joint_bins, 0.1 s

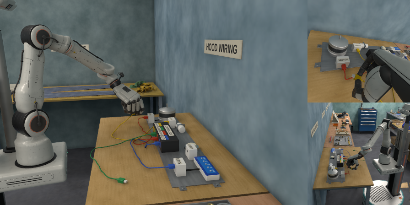R joints -35 5 117 -62 61 97, 561 204 56, 12 14 -98, 67 -74 -2, 3, tips 24 48 154, 26 81 156, 9 64 90, -14 61 80, -32 59 73. Torso joints 411. Base. Camera 251 -1172 483, 29 93 -24, 95 -30 -2

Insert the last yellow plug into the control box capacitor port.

132 129 126 128 137 132 1 128 128 128 128 128 128 128 128 128 128 128 128 128 128 128 128 128 128 128
